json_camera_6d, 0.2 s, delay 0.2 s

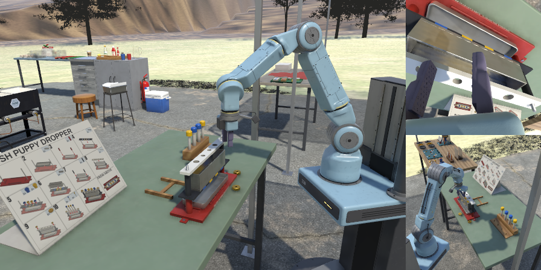R 95 28 1102, 3 94 34, 29 31 -90, 44. Camera 596, -2 -94 -33
{"arm": {"position": [0.095, 0.028, 1.102], "rotation": [0.957, -0.120, 0.265, 0.289, 0.314, -0.904], "gripper": 0.044}}

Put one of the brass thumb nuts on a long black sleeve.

{"arm": {"position": [0.115, 0.092, 1.127], "rotation": [0.999, -0.041, 0.035, 0.046, 0.333, -0.942], "gripper": 0.044}}
